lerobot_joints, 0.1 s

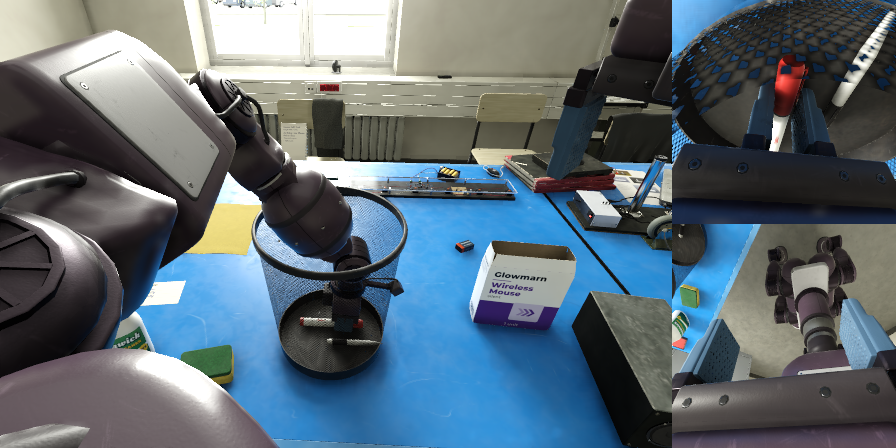R joints 107 29 -57 102 -74 105 -81, 451 84 528, 0 0 -100, 0 -100 0, 94. L joints 76 68 -118 88 90 -38 -9, 528 449 23, -3 6 -100, -72 -70 -2, 19. Torso joints 238. Camera 161 66 638, 55 61 -57, 74 -67 0
{"right_j1.pos": 107.3, "right_j2.pos": 29.1, "right_j3.pos": -56.8, "right_j4.pos": 101.7, "right_j5.pos": -74.0, "right_j6.pos": 104.8, "right_j7.pos": -80.9, "right_grip.pos": 100, "left_j1.pos": 75.9, "left_j2.pos": 68.2, "left_j3.pos": -117.7, "left_j4.pos": 87.9, "left_j5.pos": 89.9, "left_j6.pos": -38.4, "left_j7.pos": -9.0, "left_grip.pos": 21, "t1.pos": 238.4}

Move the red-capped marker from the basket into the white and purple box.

{"right_j1.pos": 107.3, "right_j2.pos": 29.1, "right_j3.pos": -56.8, "right_j4.pos": 101.8, "right_j5.pos": -74.0, "right_j6.pos": 104.8, "right_j7.pos": -80.9, "right_grip.pos": 100, "left_j1.pos": 75.9, "left_j2.pos": 68.2, "left_j3.pos": -117.6, "left_j4.pos": 87.9, "left_j5.pos": 90.0, "left_j6.pos": -38.4, "left_j7.pos": -8.7, "left_grip.pos": 0, "t1.pos": 238.3}
